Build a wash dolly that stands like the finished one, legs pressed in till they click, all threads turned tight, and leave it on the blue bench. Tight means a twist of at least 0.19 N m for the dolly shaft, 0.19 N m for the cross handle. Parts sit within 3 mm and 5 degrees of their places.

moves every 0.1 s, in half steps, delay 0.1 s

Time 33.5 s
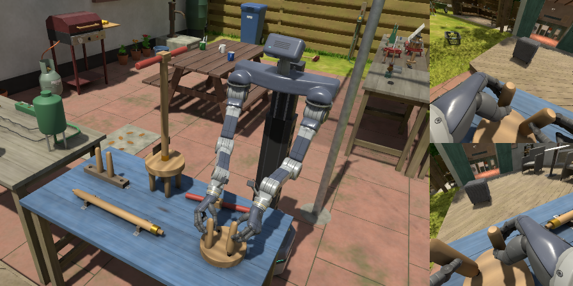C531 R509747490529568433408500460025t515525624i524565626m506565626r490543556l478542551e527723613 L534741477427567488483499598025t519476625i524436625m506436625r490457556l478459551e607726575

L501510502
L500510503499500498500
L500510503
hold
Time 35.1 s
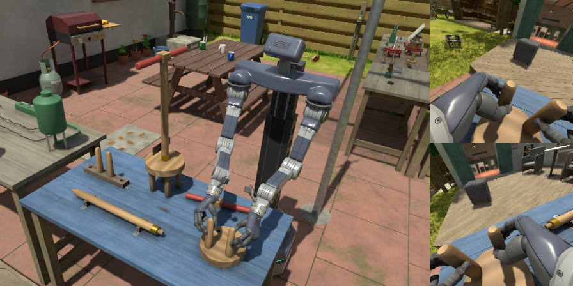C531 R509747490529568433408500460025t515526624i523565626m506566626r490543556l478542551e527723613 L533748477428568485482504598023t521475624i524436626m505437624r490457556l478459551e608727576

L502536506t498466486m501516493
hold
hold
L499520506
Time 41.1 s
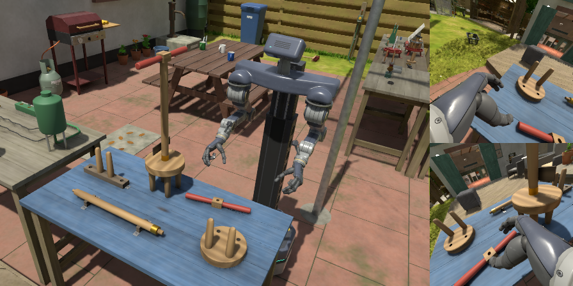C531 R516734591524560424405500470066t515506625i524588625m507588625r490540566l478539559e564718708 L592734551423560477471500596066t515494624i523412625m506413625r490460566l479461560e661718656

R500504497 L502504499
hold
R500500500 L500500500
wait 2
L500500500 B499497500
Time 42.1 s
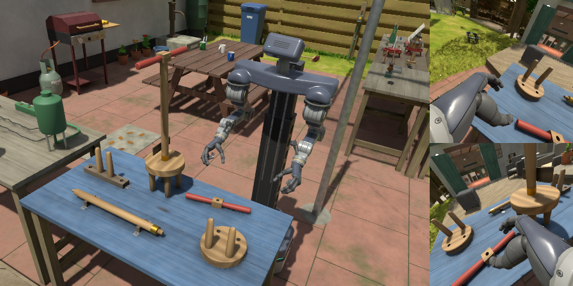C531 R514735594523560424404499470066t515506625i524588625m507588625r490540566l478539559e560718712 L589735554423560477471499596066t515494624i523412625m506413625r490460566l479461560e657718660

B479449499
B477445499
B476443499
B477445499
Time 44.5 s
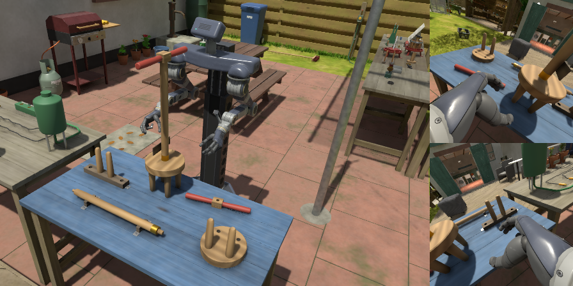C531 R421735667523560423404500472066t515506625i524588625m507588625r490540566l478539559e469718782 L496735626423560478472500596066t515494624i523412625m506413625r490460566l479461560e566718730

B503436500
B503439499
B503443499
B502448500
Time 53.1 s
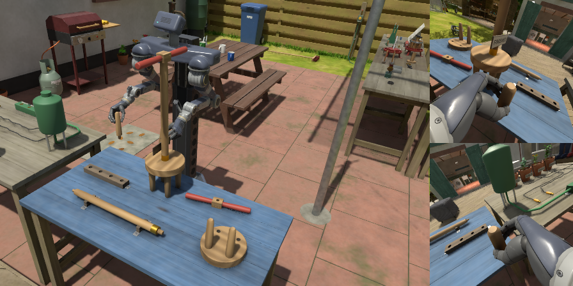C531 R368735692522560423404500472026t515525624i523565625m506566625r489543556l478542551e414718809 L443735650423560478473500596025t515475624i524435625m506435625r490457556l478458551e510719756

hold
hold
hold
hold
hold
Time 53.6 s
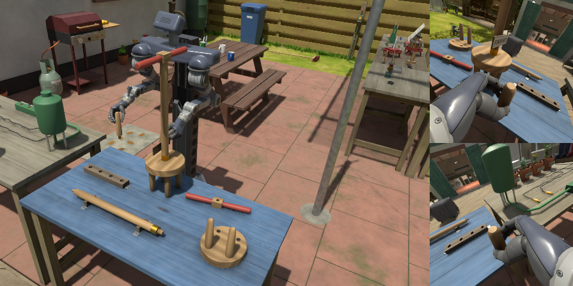C531 R368735692522560423404500472026t515525624i523565625m506566625r489543556l478542551e414718809 L443735650423560478473500596025t515475624i524435625m506435625r490457556l478458551e510719756

R500500500
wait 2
B500501500
B500505500
B499512500
B499521500
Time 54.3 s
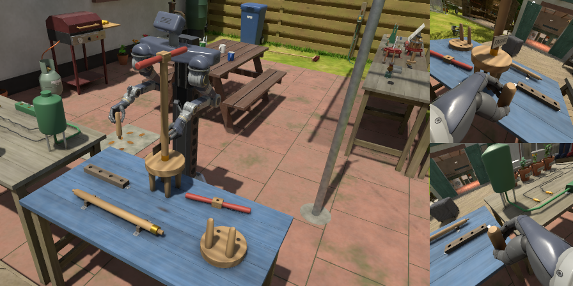C531 R369735691522560423404500472026t515525624i523565625m506566625r489543556l478542551e416718808 L444734650423560478473500596025t515475624i524435625m506435625r490457556l478458551e513719755

B499530501
B498538501
B498545501
B498551501
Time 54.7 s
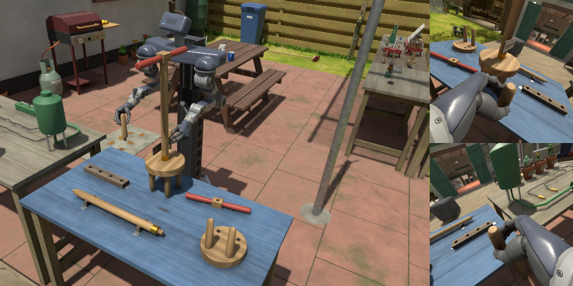C531 R379735686522560423404500472026t515525624i523565625m506566625r489543556l478542551e425718803 L455735645423560478472500596025t515475624i524435625m506435625r490457556l478458551e522719750

B497556501
B497560501
B497564501
Li498507497 B497567501
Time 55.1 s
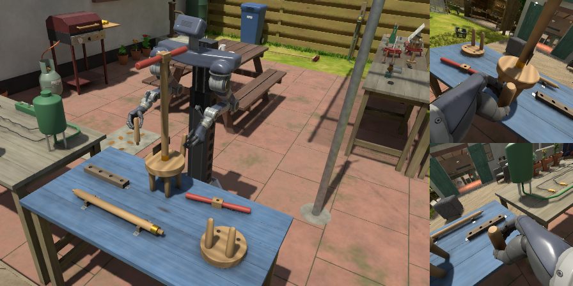C531 R402735675522560423404500472026t515525624i523565625m506566625r489543556l478542551e447718792 L477735634423560478472500596025t515475624i524435625m506435625r490457556l478458551e544719739

B497568501
B497568501
B497567501
B497565501
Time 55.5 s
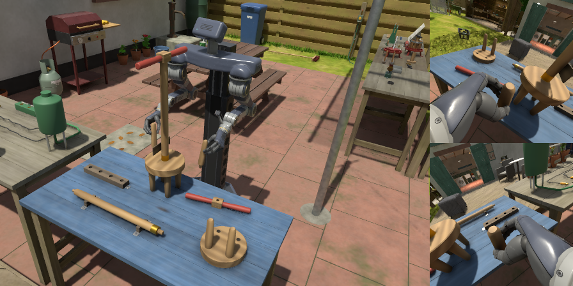C531 R430735661523560423404500472026t515525624i523565625m506566625r489543556l478542551e474718779 L505735620423560477472500596025t515475624i523435625m506435625r490457556l478458551e572719726

B497561501
B497557501
B498553501
B498547501
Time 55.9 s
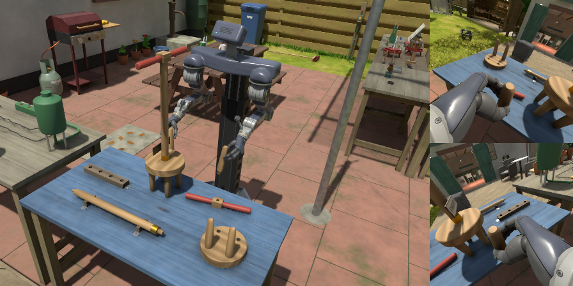C531 R458735648523560423404500471026t515525624i523565625m506566625r489543556l478542551e504718764 L533735607423560477472500596025t515475624i523435625m506435625r490457556l478458551e602719712

B498539500
B498531500
B499524500
B499516501
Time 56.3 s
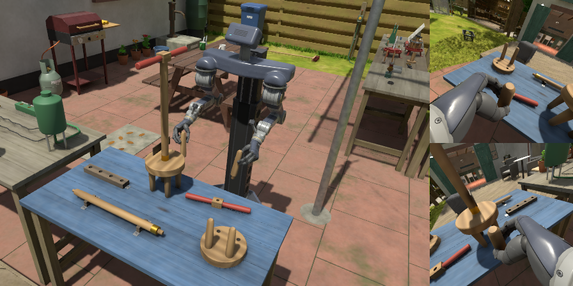C531 R472735641523560423404500471026t515525624i523565625m506566625r489543556l478542551e515718759 L547735600423560477472500596025t515475624i523435625m506435625r490457556l478458551e613719707

B500507501
B502506500
Lt500486496m500506498 B506514500
B511526500
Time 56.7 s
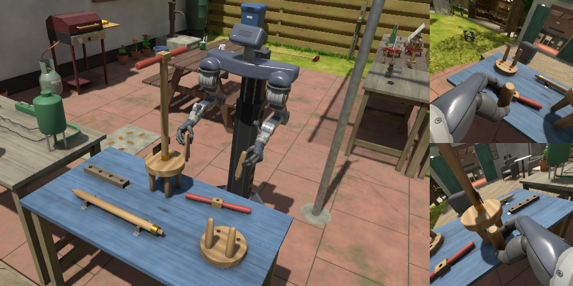C531 R475735639523560423404500471026t515525624i523565625m506566625r489543556l478542551e520718757 L551734598423560477471500596025t515475624i523435625m506435625r490457556l478458551e617719704

B515537501
B519546501
B522553501
B523556500
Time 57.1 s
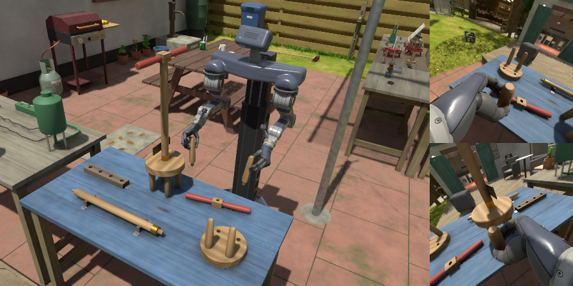C531 R488735623523560423404500471026t515525624i523565625m506566625r489543556l478542551e534718738 L564735583424560477471500596025t514475624i523435625m506435625r490457556l478458551e632719687

B523557501
B523555501
B521551501
B518544501
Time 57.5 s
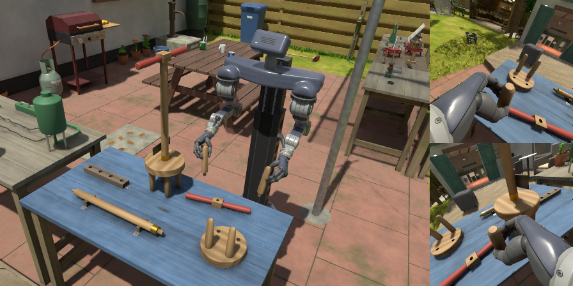C531 R504735604523560424404500471026t515525624i523565625m506566625r489543556l478542551e547718723 L579735564424560477471500596025t514475624i523435625m506435625r490457556l478458551e645719671

R498500504 L498498504 B515536501
B511526500
B505514500
hold
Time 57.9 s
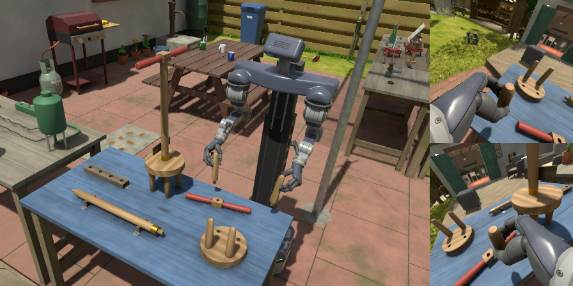C531 R516735590523560424404500470026t515525624i523565625m506566625r489543556l478542551e559718709 L591735550423560477471500596025t514475624i523435625m506435625r490457556l478458551e656719657

hold
hold
L502500499500498500500
hold
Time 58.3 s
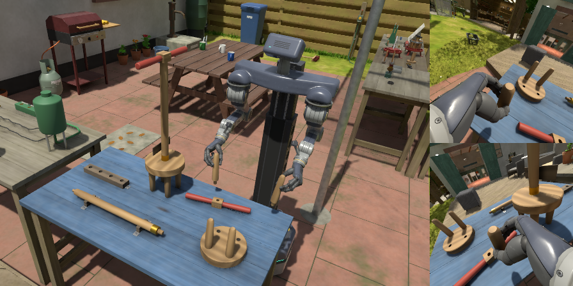C531 R515735591524560424404500470026t515525624i523565625m506566625r489543556l478542551e559718708 L591734551424560476471500596025t514475624i523435625m506435625r490457556l478458551e657719657

hold
hold
hold
R501500479 L486500486500502497500
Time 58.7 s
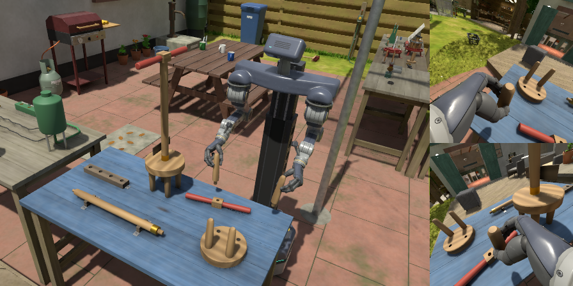C531 R516735590524560424404500470026t515525624i523565625m506566625r489543556l478542551e559718708 L592735550424560476470500595025t514475624i523435625m506435625r490457556l478458551e657719657

R502500450500498497500 L471500469499504493500
R501500423502496496500 L456502451498506491500
R503500406505494496500 L446504438499506488500
R504498398505494496500 L438502431500506487500
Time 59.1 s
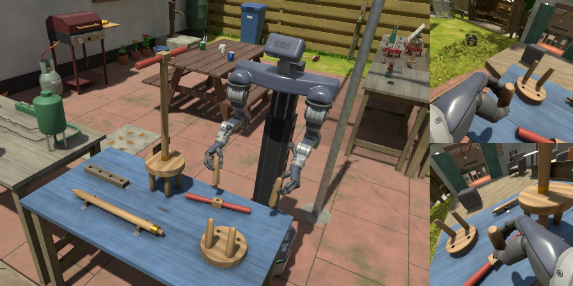C531 R516735577526560425405502468026t515525624i523565625m506566625r489543556l478542551e553732691 L584735542426564478473502596025t514475624i523435625m506435625r490457556l478458551e649732641

R505494397503494498500 L437500430500506490500
R505490397503494500500i499492498 L437494433499506493500
R505488399501496502500 L438490434501504494500
R508488400501496502500 L437490433500504497500
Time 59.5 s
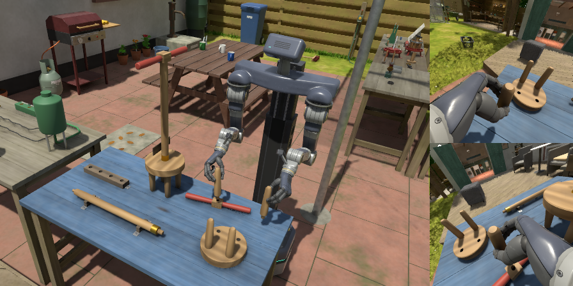C531 R517735557530562428407504465026t515525624i523565625m506566625r489543556l478542551e545739671 L572736528430569481478504597025t514475624i523435625m506435625r490457556l478458551e641739622

R506488398502496503500 L435490434502502499500
R506486398502494503500 L435488437503502500500
R506488401502494503500 L436490435
R506492401501496504500 L439494439500502500500
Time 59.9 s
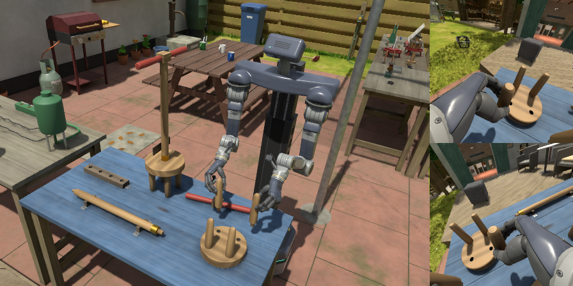C531 R519733534532564430408504461026t515525624i523565625m506566625r489543556l478542551e537739647 L557734513431571484480502598025t514475624i523435625m506435625r490457556l478458551e631740600

R507498405501496504500 L444496445501502502500
R507510428501496504500 L458504459
R504522456501496504500 L475514474
R502526483 L490520490
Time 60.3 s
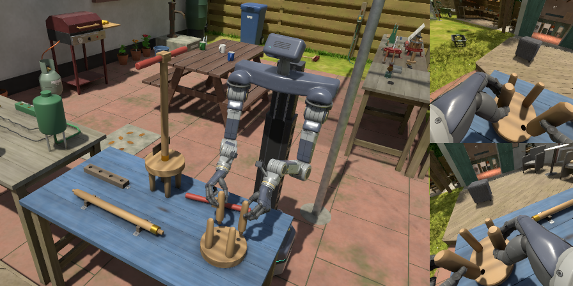C531 R520733513532567433409501458026t515525624i523565625m506566625r489543556l478542551e534734630 L545734500430571486481501598025t514475624i523435625m506435625r490457556l478458551e623736586

R502522499 L497518500500500500500
R500512503 L502510503
R500504503
hold
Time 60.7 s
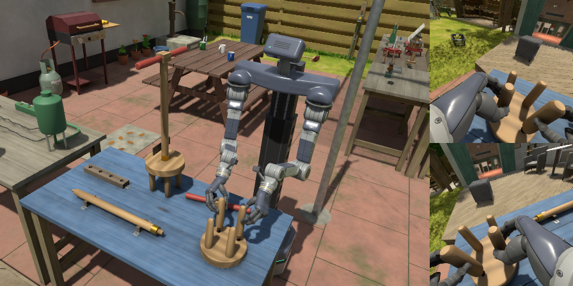C531 R520738511532567433410500457026t515525624i523565625m506566625r489543556l478542551e534734630 L544738499430571486481501598025t514475624i523435625m506435625r490457556l478458551e622736586

hold
L500498503
Lt502486497i500507498
hold
R500496503
L501498502
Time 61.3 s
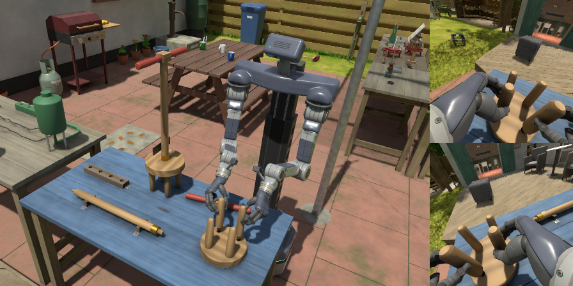C531 R520738511532567433410500457026t515525624i523565625m506566625r489543556l478542551e534734630 L544738499430571486481501598025t515475624i524435625m506435625r490457556l478458551e622736586

hold
hold
R500502500 L502504503
R500508500 L502508506
R500510503 L501510504
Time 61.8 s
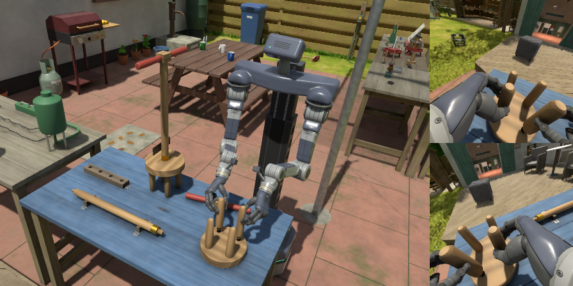C531 R520738510532567433410501457026t515525624i523565625m506566625r489543556l478542551e534734630 L544739499430570486481501598025t515475624i524435625m506435625r490457556l478458551e623736586

R500510503 L501510504
R500510503 L502510503
R501510502 L501508502
R501512502 L500510500
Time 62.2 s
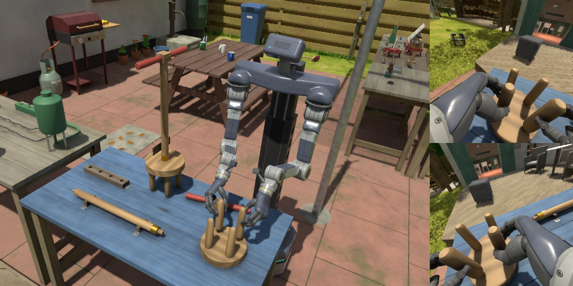C531 R520741511532567433410500457026t515525624i523565625m506566625r489543556l478542551e534735630 L544741499430571486481501598025t515475624i524435625m506435625r490457556l478458551e623736588

R501512502 L501510502
L501506502
hold
hold
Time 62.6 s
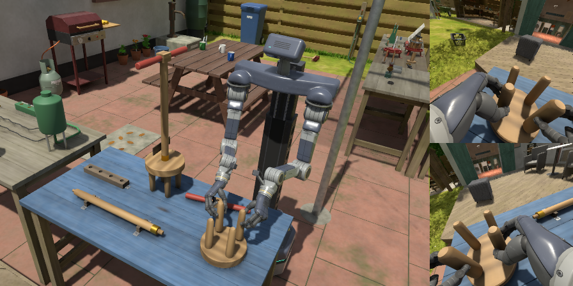C531 R520744510532567433410501457026t515525624i523565625m506566625r489543556l478542551e534735631 L544744499430571486481501598025t515475624i524435625m506435625r490457556l478458551e624736588

hold
hold
hold
L498496504
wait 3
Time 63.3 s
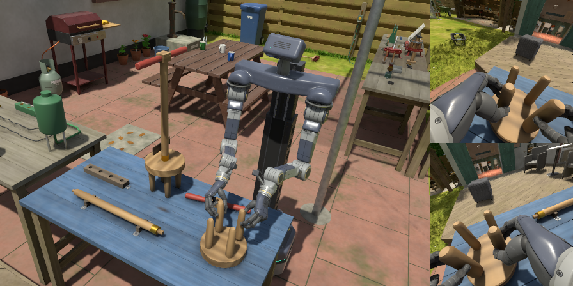C531 R520743510532567433410501457026t515525624i523565625m506566625r489543556l478542551e534735631 L544743499431571486481501598025t515475624i524435625m506435625r490457556l478458551e623736588

R501506502497500500500t502522494i498488496m500489496 L501502502t503478494i498511497m500510496r500500501
R501514502t503529490i498484494m500485494 L501506502t504471491i498514496m500513495
R501518504 L501510502t504471490m500514494
R500516503t503530490 L501510502t503471490i498515495r500500499
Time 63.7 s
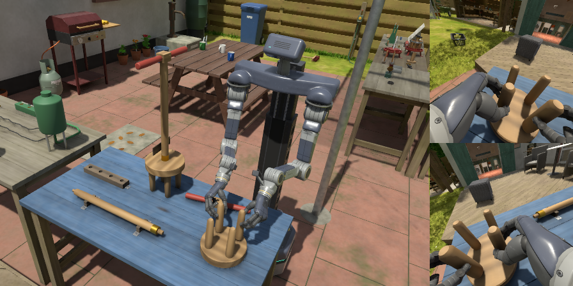C531 R520745510532566432410500457025t515525624i523564625m506565625r489543556l478542551e534735632 L544744499430571486481501598024t515475624i523435625m506435625r490457556l478458551e624737588

R500516503 L501510502
R501516502 L500510503
R501522502 L500508503502500499500
R500526503 L500504500
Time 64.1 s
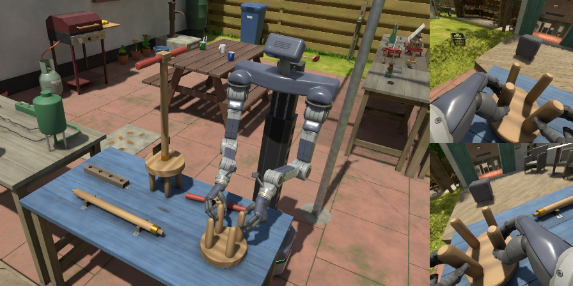C531 R520748510532565432410500457024t516525624i524564625m507565625r489543556l478542551e535736633 L544747499430571486481501598024t515474624i524435625m507435625r490457556l478458551e624737589

R500528503
R501528502 L500502500
Rt499530490m499487496 L499508498
Rt501531489i498487496m498487495 L499514498
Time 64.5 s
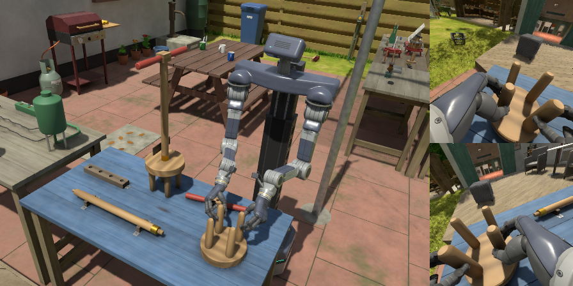C531 R520748510532565431410499457024t517525624i524563625m507564624r489543556l478542551e535736633 L544747500431571487481500598024t515474624i524435625m507435625r490457556l478458551e624737589

R501518502 L500520500
R501510502 L500524503
R501504502 L500526503
R500498500 L500528503
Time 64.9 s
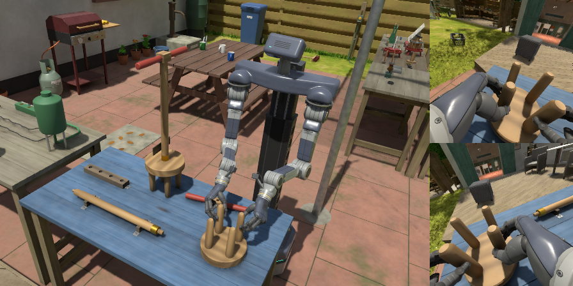C531 R520748511532565431410499457024t517525624i524564625m506565624r489543556l478542551e535736633 L544748499430570486481501598024t517474624i524435625m507436625r490457556l478458551e624737589

R500498500
L501522504t500470490i498513496m498514495
R500500500500500500500 L497514502
L498508504
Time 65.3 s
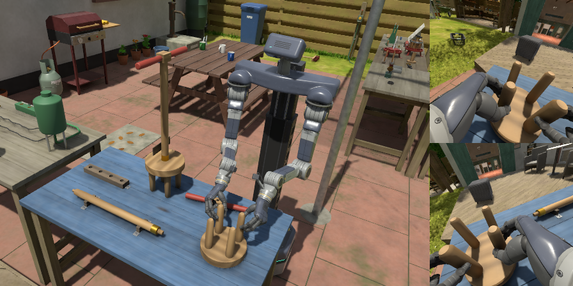C531 R520748511532566432410500457024t516525624i524564625m505565625r489543556l478542551e535735632 L544748499430570486481501598024t518475624i524435625m507436624r490457556l478458551e624737589

L498508504
L497508502
hold
hold
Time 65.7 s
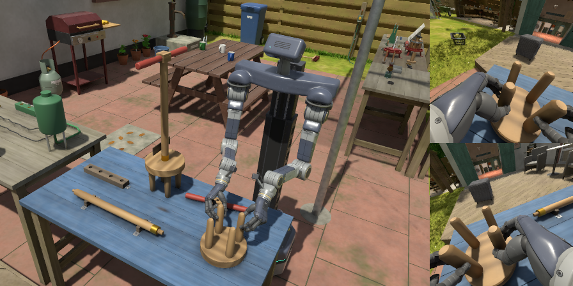C531 R520748511532566432410500457024t516525624i524563625m505565625r489543556l478542551e535736633 L544748499430571486481501598024t517475624i524435625m506436625r490457556l478458551e624737589

R500496500t502526491i498488496m500487495 L497500502t501474492i498512497m500513495
R500494500t502524493i498489497m501488496 L497490502t501477493i498511497m500512496
R501488502t502522494i498490497m501489496 L497486502t501479494i499510497m500511496
R500484503t502520494i499491497m500490496 L497482502t501480494i499509497m499510496
R501484502t502519495 L500482503t501481494
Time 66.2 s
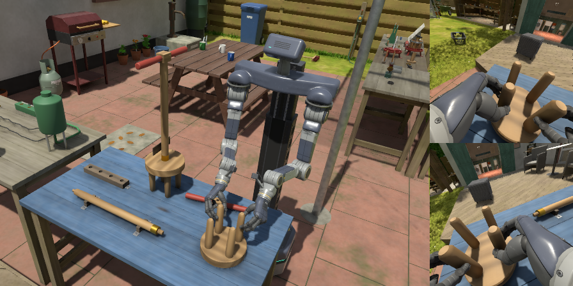C531 R520747510532567432410500457025t516525624i523564625m507565625r489543556l478542551e535736633 L544747499431571487481500598024t517475624i523435625m506436625r490457556l478458551e624737589

R502486503t502518495i499491497m499490496 L501484504t501482495i499508497m500509496
R504490505
Rt501517496m500491497 Lt501483496i499509498
Lm500509497
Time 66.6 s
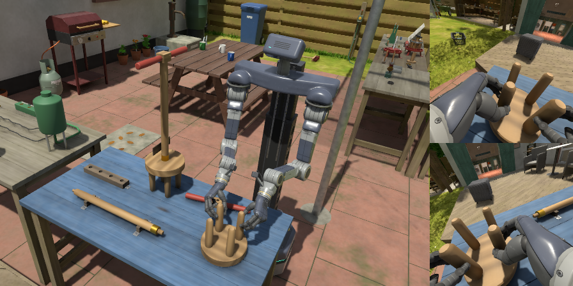C531 R520746510532566432410500457025t517525624i524564625m506565625r489543556l478542551e534735632 L544745499431571487481500598025t517475624i523434625m506436625r490457556l478458551e623736588

Lt501484496
Ri499492498 Li499508498
R501502502 L500502503
R501508502 L500508503
R501510502 L501508504
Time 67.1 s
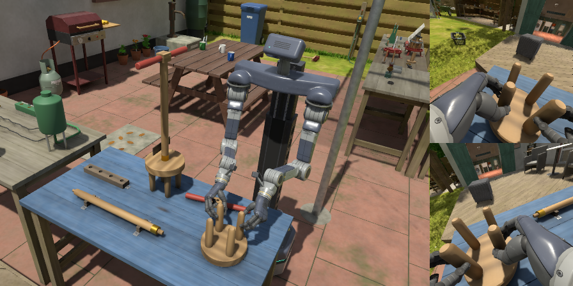C531 R520746510532566432410500457025t516525625i524564625m506565625r489543556l478542551e535735632 L544746499431571487481500598025t517475624i523434626m506436625r490457556l478458551e623736588

R501506502 L500506503
hold
hold
hold
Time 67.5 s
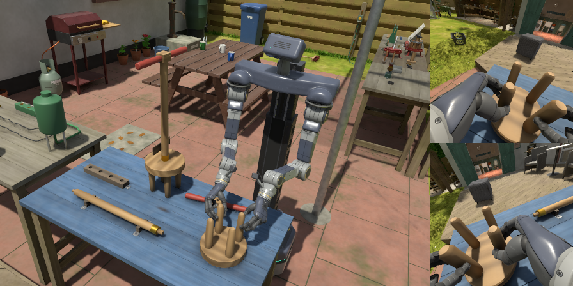C531 R520747510532566432410500457025t516525625i524564625m506565625r489543556l478542551e535736633 L544747499431571487481500598025t516475624i523434625m506436625r490457556l478458551e624737589

R501502502t501508499i499496499m500495499 L500500503t501492498i500504499m500505498
Rt500499500i500499500m500499500 Lt500501500i500501500m500501500
R502500503t500499500i500502500m500502500 L501498504t500501500i500498500m500498500
R499494506t500498500i500503500m500503500 L502492506t500502500i500497500m500497500
R494482518t500497500i500504500m500504500 L511488507t500503500i500496500m500496500
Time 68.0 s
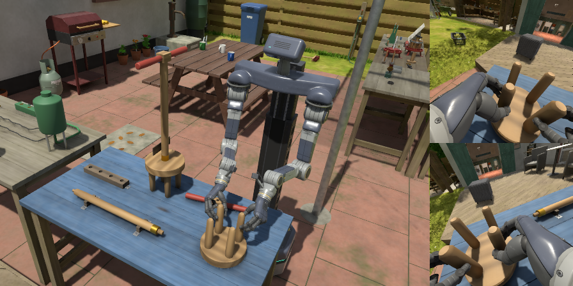C531 R520747510532566432410500457029t516523625i524565626m506567625r489543556l478542551e535736633 L544747499431571486481500598029t516477625i523433626m506434626r490457556l478458551e624737589

R486472534t500493500i500509500m500508500r500499502l500499501 L521482507t500507500i500492500m500491500r500501502l500501501
R483468544500504500500t500486500i500516500m500515500r501497503l501498505 L528474506t499514500i500485500m500483500r501503503l501502505
R484466551499506498500t500486500i500518500m500517500r500498506l500499503 L529472508500498500500t499515500i500483500m500483500r500502506l500501503
R484470571496510498500r500499504l501498505 L531474514498494504500i500488500r500501504l501502506
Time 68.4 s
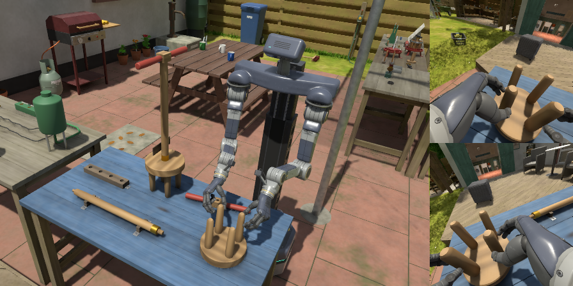C531 R518742516531566432409500458044t516516625i524575626m506575626r490541558l478541552e535737636 L547743500431571487481500598044t516483625i524424626m507424626r490459557l478459552e625737590

R486478592496514498500r500500503l501499504 L530476522495490509500t500505500r500500503
R488482604496514498500r500500502 L531474542491484512500r500500502
R487484610496512498500r500500502l500500502 L533474558490482513500r500500502l500500502
R488486611499512498500t499500500r500500502l500500502 L533478568490480513500r500500502
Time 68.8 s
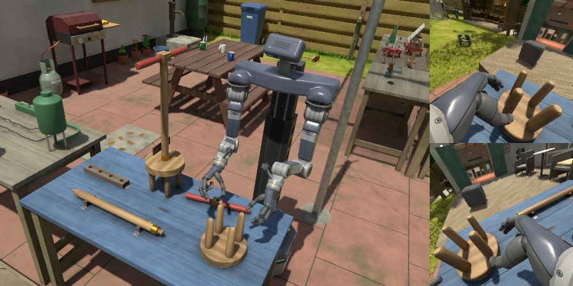C531 R514737535526563427406500467066t516506625i524587626m506587625r490540563l479539558e539740651 L554737505428566479473502596066t515494625i524412626m507413626r490460562l479461558e629739597

R490488610500510500500r500500502 L532480569493480513500r500500502
R489486608500506500500r500500502 L532478569494480515500r500500502
R489484608502504499500 L532478566494480515500r500500502
R489482605503504500500 L531480559498480514500
